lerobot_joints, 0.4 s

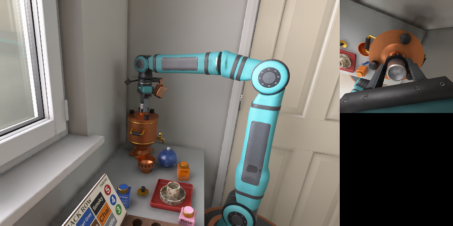R joints -7 -4 100 0 84 128, 609 64 258, 0 0 -100, 86 -52 0, 56. Camera -66 806 558, 54 -79 -30, -81 -58 8
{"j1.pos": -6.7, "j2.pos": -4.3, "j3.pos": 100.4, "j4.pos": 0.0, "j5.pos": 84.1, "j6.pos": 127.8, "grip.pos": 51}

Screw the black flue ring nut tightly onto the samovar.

{"j1.pos": -6.7, "j2.pos": -4.3, "j3.pos": 100.5, "j4.pos": 0.1, "j5.pos": 83.8, "j6.pos": 169.1, "grip.pos": 42}
